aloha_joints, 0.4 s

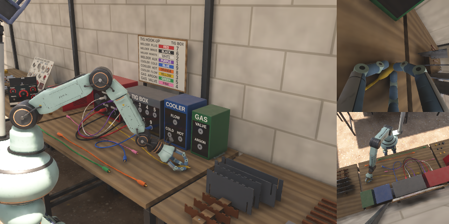R joints 39 53 95 9 -28 60, 519 -486 20, 56 -60 -58, -43 -80 42, 15, tips 0 -19 145, 8 5 142, -15 11 145. Torso joints 276. Base. Camera -529 -1393 782, 68 66 -33, 70 -71 1
[0.675, 0.929, 1.654, 0.155, -0.495, 1.056, 0.11, 0.000, -0.019, 0.145, 0.008, 0.005, 0.142, -0.015, 0.011, 0.145, 0.276, 0.000, 0.000, 0.000]

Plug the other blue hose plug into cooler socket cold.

[0.675, 0.928, 1.654, 0.154, -0.495, 1.056, 0.23, 0.000, -0.025, 0.146, 0.020, 0.012, 0.146, -0.021, 0.012, 0.146, 0.276, 0.000, 0.000, 0.000]
